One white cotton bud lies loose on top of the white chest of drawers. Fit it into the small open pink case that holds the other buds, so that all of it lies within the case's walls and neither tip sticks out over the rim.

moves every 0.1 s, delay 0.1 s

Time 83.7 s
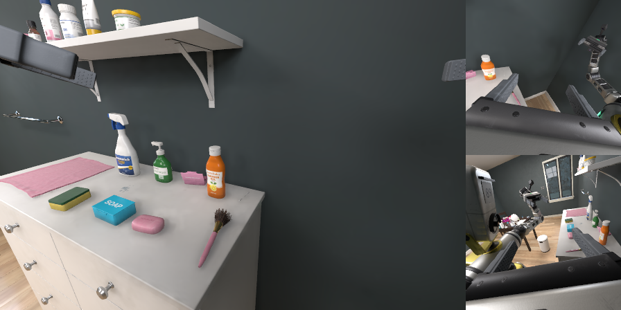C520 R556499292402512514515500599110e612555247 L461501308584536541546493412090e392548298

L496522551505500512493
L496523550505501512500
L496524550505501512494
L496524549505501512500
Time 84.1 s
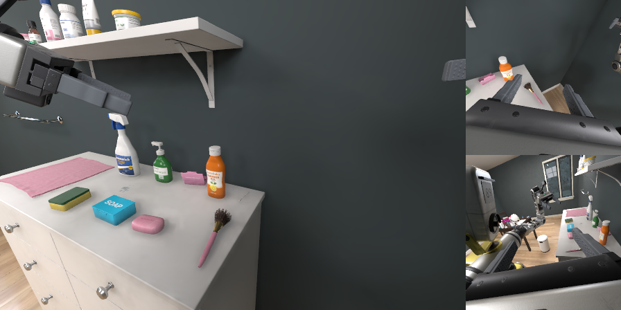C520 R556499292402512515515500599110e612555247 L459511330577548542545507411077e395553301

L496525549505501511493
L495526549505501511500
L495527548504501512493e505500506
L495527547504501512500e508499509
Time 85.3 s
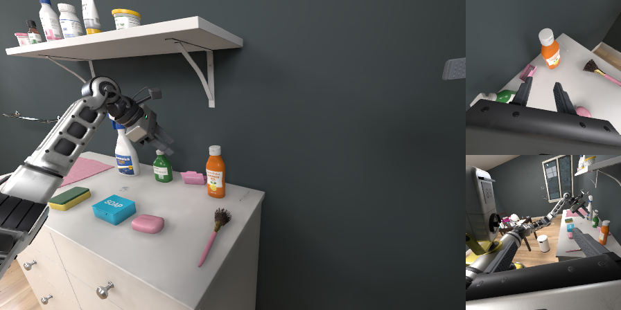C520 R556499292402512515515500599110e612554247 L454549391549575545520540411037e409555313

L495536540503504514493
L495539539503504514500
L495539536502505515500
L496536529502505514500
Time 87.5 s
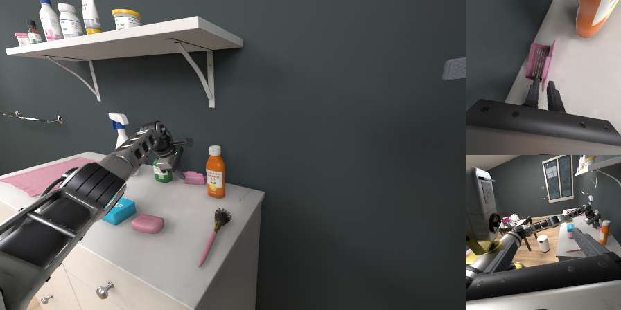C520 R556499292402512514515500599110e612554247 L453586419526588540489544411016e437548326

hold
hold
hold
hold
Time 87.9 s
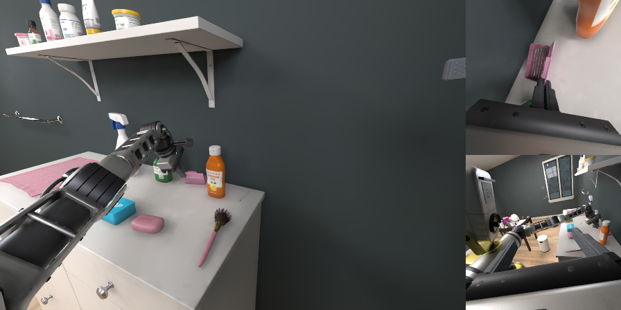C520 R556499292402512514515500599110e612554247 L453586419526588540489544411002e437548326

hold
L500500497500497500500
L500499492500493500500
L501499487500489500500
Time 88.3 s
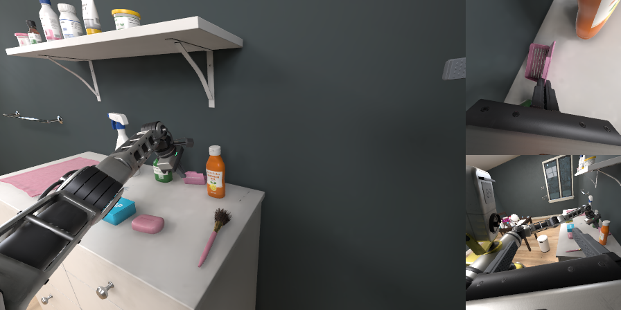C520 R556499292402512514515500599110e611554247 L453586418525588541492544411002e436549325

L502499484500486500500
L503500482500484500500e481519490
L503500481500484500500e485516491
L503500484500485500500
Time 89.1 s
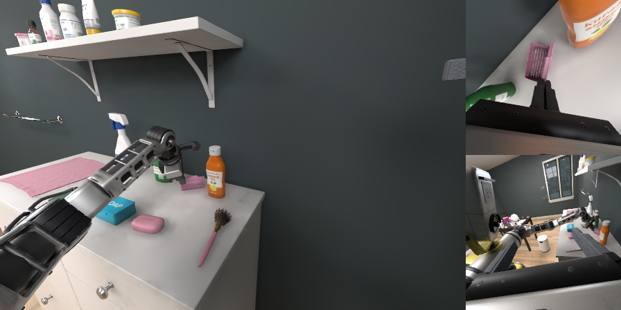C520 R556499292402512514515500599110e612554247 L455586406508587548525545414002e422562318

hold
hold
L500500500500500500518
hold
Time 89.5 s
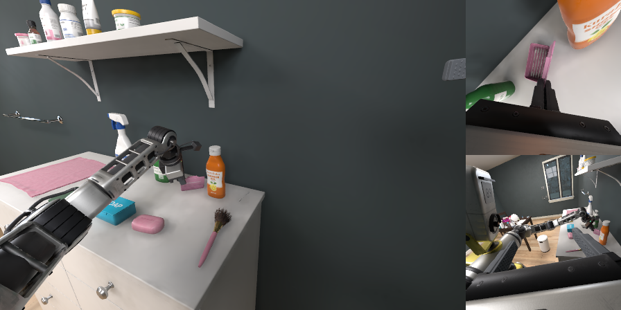C520 R556499292402512514515500599110e612554247 L455586406507588548526545414005e422562318

hold
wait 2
L499495497
L499491495
L499487493500498498500
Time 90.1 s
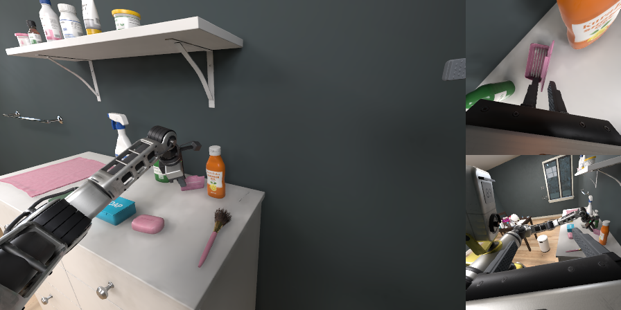C520 R556499292402512514515500599110e612554247 L455585405507588548526544414020e421562318

L501486491499495497500
L507487488498491495500
L514490485498487493504
L523493482498485492500
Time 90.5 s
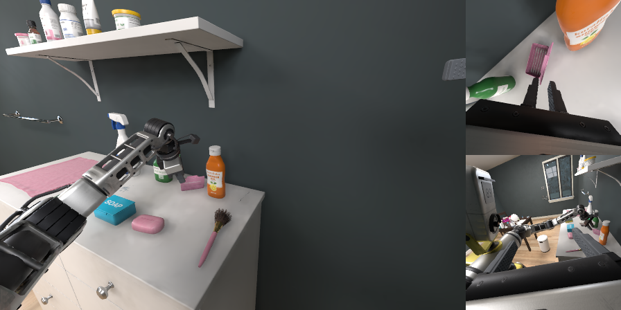C520 R556499292402512514515500599110e612554247 L456579401507588547535542416020e420561318

L530495479498485491505
L536496476498485491500
L540498475498484491504
L544501477498484491500
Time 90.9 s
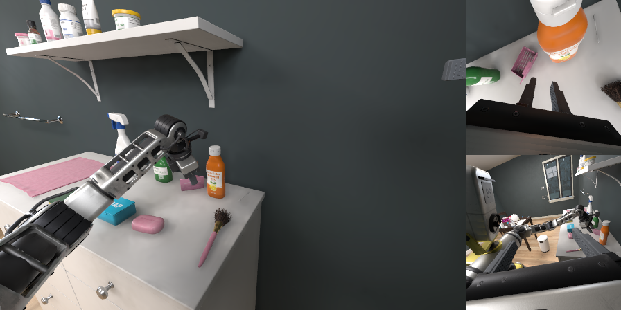C520 R556499292402512514515500599110e612554247 L468577392508588547558534426029e423564318

L546503480497485491505e523503507
L546505486497485491500e522496508
L545506494498485492504e527497508
L544509504498485491500
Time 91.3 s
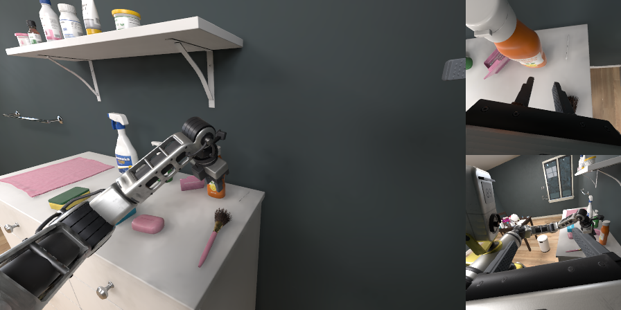C520 R556499292402512514515500599110e612554247 L488578383509588546577523441038e432565321

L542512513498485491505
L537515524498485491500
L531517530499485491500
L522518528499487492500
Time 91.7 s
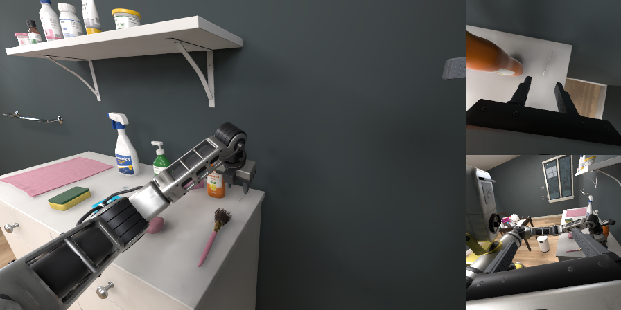C520 R556498292402512514515500599110e611554247 L506583389510589545591510460047e449564324

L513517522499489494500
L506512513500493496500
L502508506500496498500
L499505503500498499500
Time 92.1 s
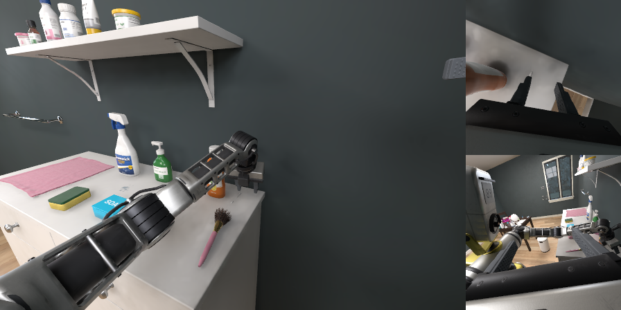C520 R556499292402512515515500599110e611554247 L513589398511589545597501475047e459563324

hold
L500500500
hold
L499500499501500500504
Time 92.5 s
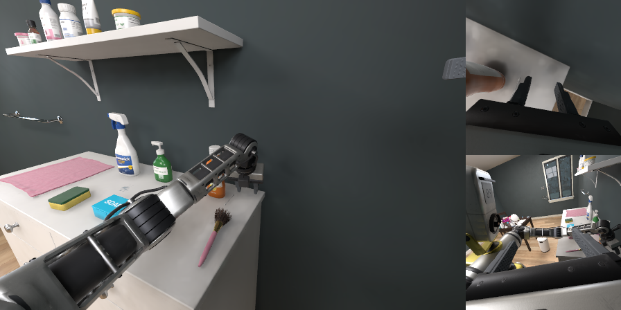C520 R556499292402512514515500599110e612554247 L513591399511589545597500477047e460563324

L495499494501498499500
L488499488502496499500
L481500483504493500500e471512497
L476502481504491500500e467511496
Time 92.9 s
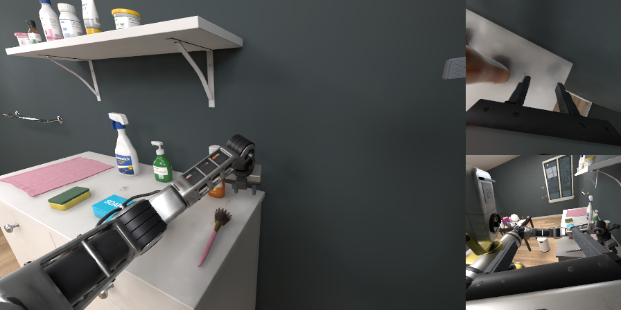C520 R556499292402512514515500599110e611554247 L509590395510587548598499481051e455566323

L477504488504492499500
L481505496503493500500
L488504501502495500500
L494502503501497500500
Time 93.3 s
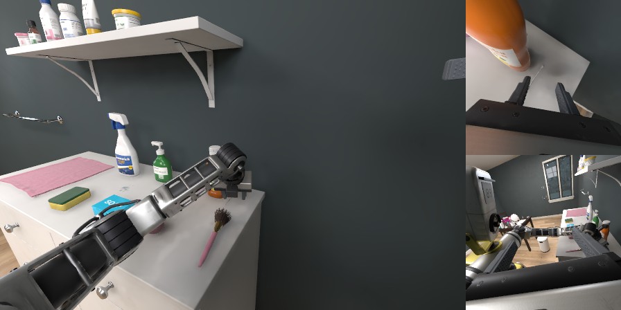C520 R556499292402512514515500599110e612554247 L501592391504584554600500493051e444570321

L497501503501498500500
hold
hold
hold
L500501500499501500500
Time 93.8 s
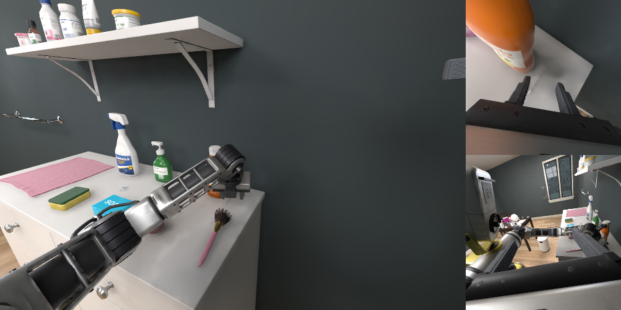C520 R556499292402512514515500599110e611554247 L500592392503583555600500495051e443571321

L499503500499503500500
L498504501500503500500
L497506500500503500500
L499506500
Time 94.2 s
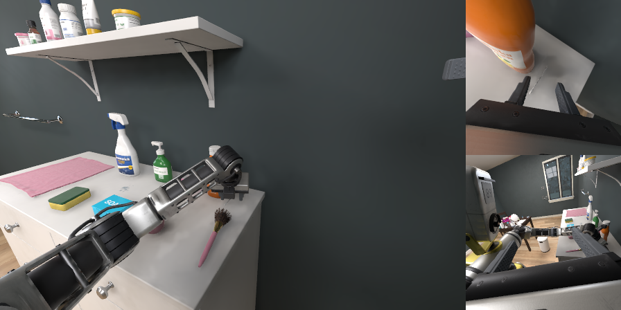C520 R556499292402512514515500599110e612554247 L499594392505584554600500492051e442571321

L500505500500501500500
L500505500
L499505500
L499504500
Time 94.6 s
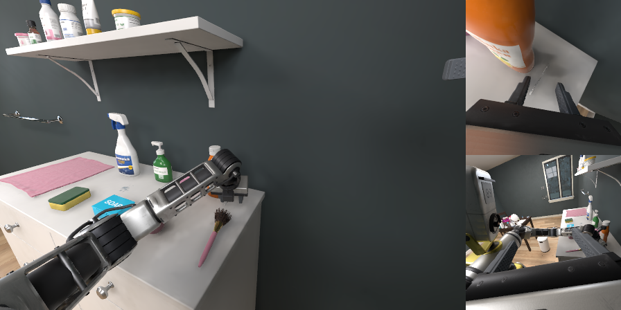C520 R556499292402512514515500599110e612554247 L499596392506584554599500490051e441572320

L500505500
L500507500
L500500500
hold
hold
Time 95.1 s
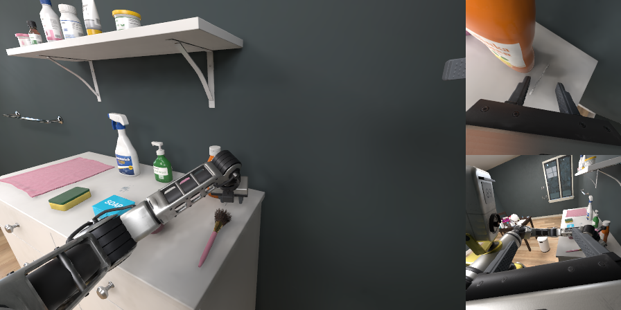C520 R556499292402512514515500599110e612554247 L499596392505584555600500490051e441572320

hold
hold
hold
L500500500500500500460
L500500500500500500460
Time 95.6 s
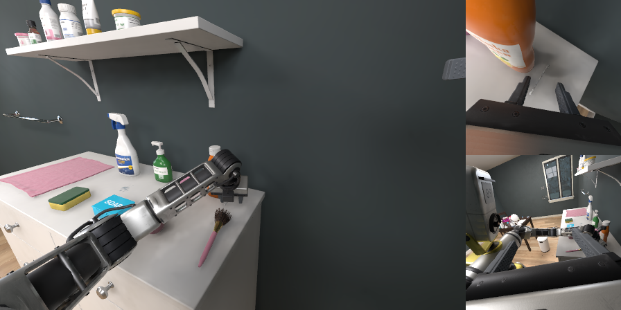C520 R556499292402512514515500599110e612554247 L499596392505584554600500490051e441572320

L500501500500500500460
L500500500500500500485
hold
L500501501
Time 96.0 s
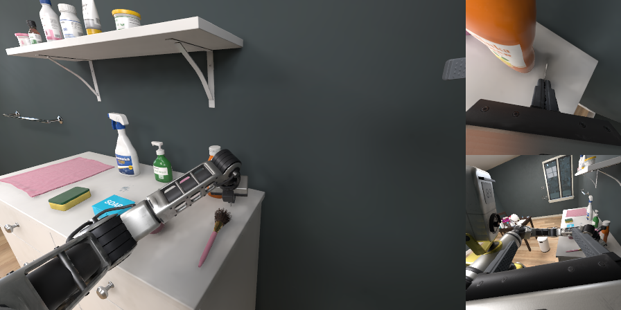C520 R556499292402512514515500599110e612554247 L499596392505584554600500490001e441572320

L500498500
L500492500
L500484500
L500478500
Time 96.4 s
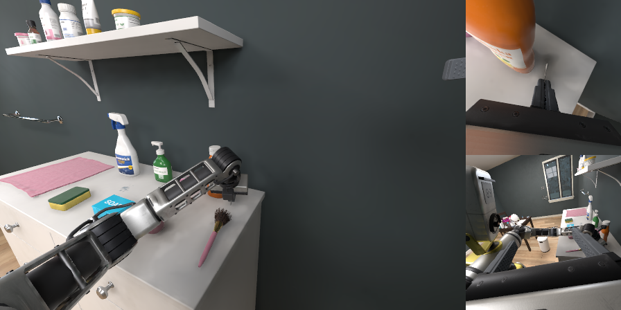C520 R556499292402512514515500599110e612554247 L499594391505584554600500490001e441571321

L500479501
L500485501
L500492500
L500497500
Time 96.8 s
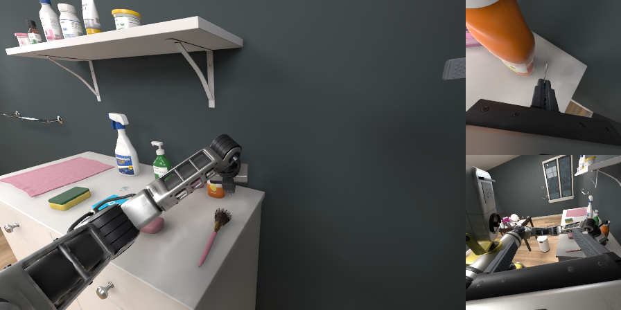C520 R556499292402512514515500599110e612554247 L499586392505584554600500490001e442568322

hold
hold
L498494489500504501500
L495488478501509502500
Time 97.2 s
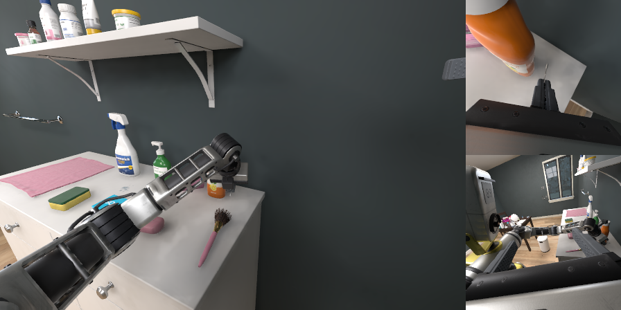C520 R556499292402512514515500599110e611554247 L499585391506584554599500489001e442567322

L488482473502514503500
L482480472503517503500
L473479478503518504500
L465481486503518504500
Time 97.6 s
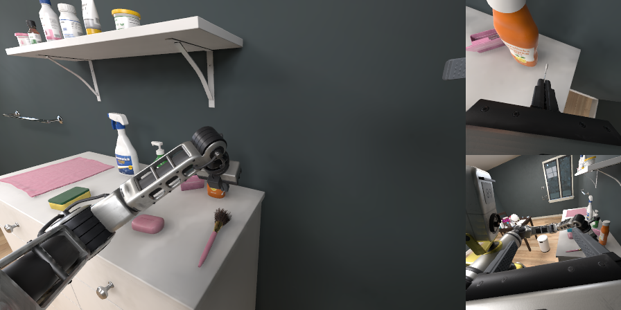C520 R556499292402512514515500599110e611554247 L493577380514582555595505468001e431567320

L459483497502518504500
L456485506502518504500
L456488516503518504500
L457492525503518504500
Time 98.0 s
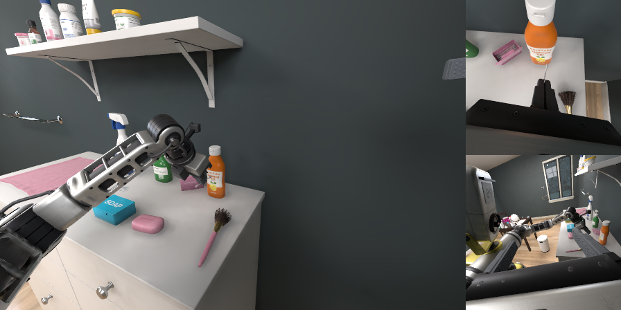C520 R556499292402512514515500599110e612554247 L475570380524581554582513444001e413562314

L461497533503518503500
L467501539503518503500
L475507544503518504500
L483512546504518504500
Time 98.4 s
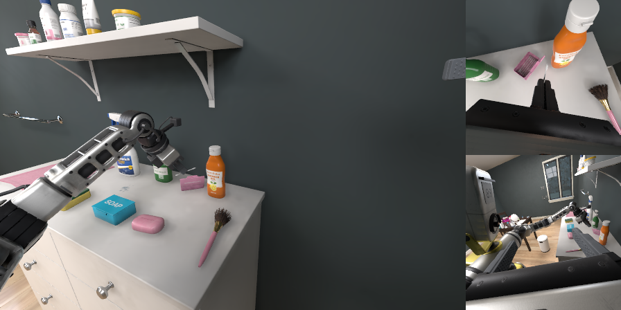C520 R556499292402512515515500599110e612554247 L459569395534580549564519425001e408558311

L493518542504517504500
L500522537503515504500
L504524531503514504500
L507526524503513504500
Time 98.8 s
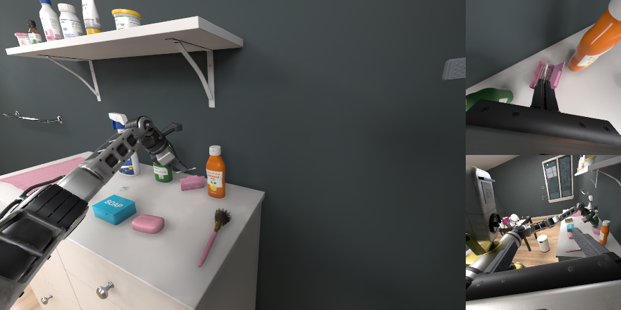C520 R556499292402512515515500599110e612554247 L456577412542580543542525413001e421556319

L508523516503510503500
L507517508502506502500
L504510503501503502500
hold
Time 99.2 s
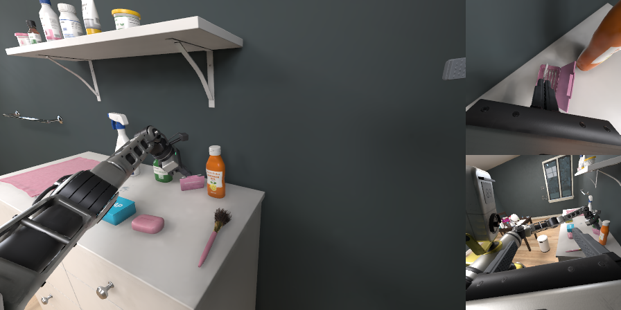C520 R556499292402512515515500599110e612554247 L459586418545580540530528409001e433551324

L500501501
L500501500500500500500
hold
hold
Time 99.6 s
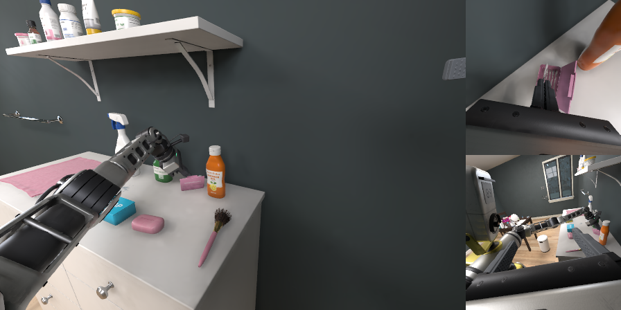C520 R556499292402512514515500599110e612554247 L459587418544580540529529409001e435551325

L499504500500502500500
L498508499500503500500
L499510499
L499511500500501500500
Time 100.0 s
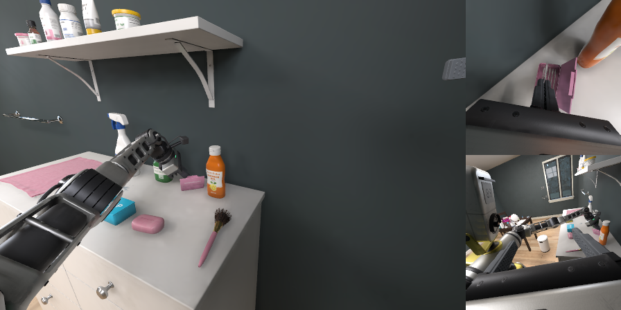C520 R556499292402512514515500599110e611554247 L458589418546580539527529408001e435551325

L500509500
L501507500
L499505500
L499502500500500500510
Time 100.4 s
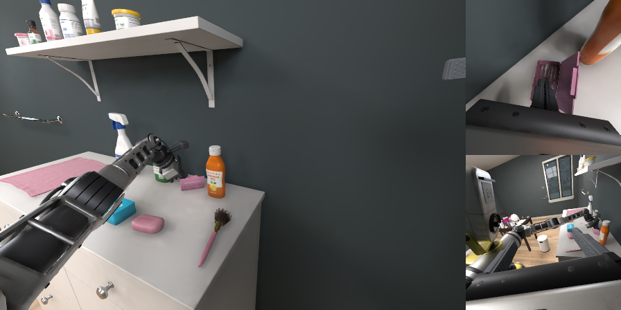C520 R556499292402512514515500599110e612554247 L458593418546580538526529408001e436552325

L500500500500500500508
hold
hold
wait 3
L500493500
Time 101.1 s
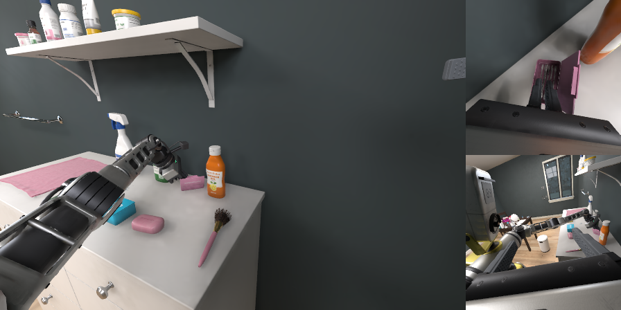C520 R556499292402512514515500599110e612554247 L458593418546580538526529408008e436552325

L500485500
L498475498
L495467494
L490461486
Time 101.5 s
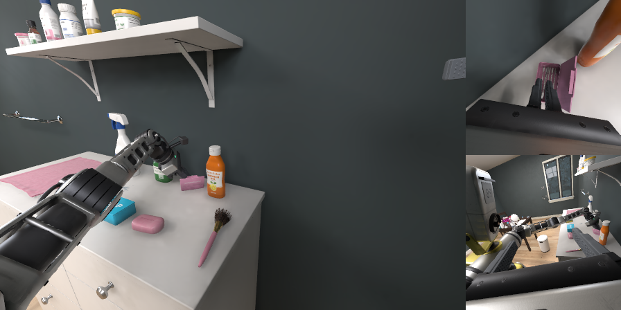C520 R556499292402512514515500599110e611554247 L458587418546580538526529408008e435550325

L487460478500500500540
L488469475500500500540e470508488
L490479475500501500533
L493488481
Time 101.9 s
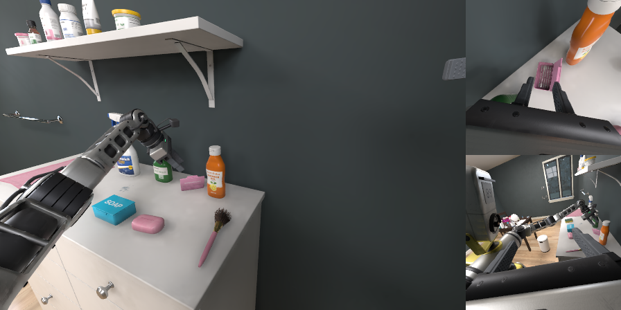C520 R556499292402512514515500599110e612554247 L453571410545580539526530408048e422552321

L496494488499500499500
L499498494
hold
hold
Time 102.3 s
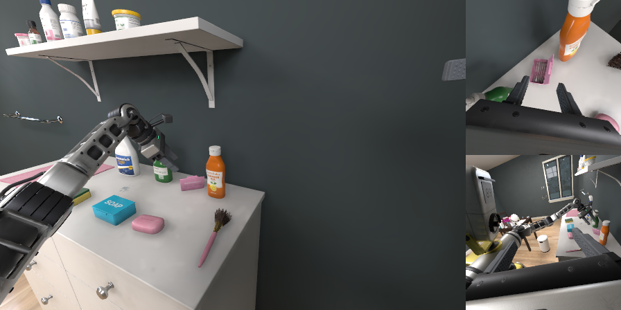C520 R556499292402512514515500599110e612555247 L451567404546580538526529408056e416553318

hold
hold
hold
hold
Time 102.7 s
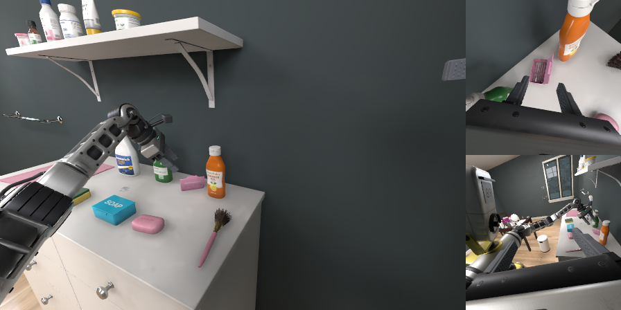C520 R556499292402512514515500599110e612555247 L451567404546580538526529408056e416553318

hold
hold
hold
hold
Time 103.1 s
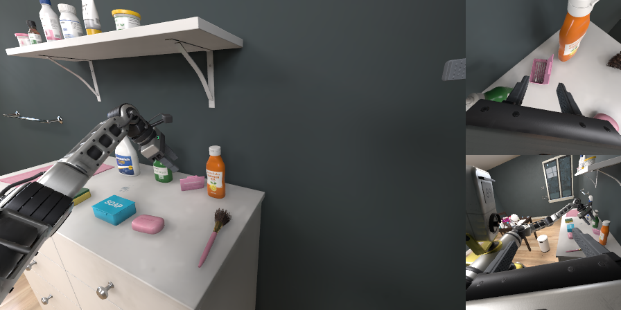C520 R556499292402512514515500599110e612555247 L451567404546580538526529408056e416553318

done
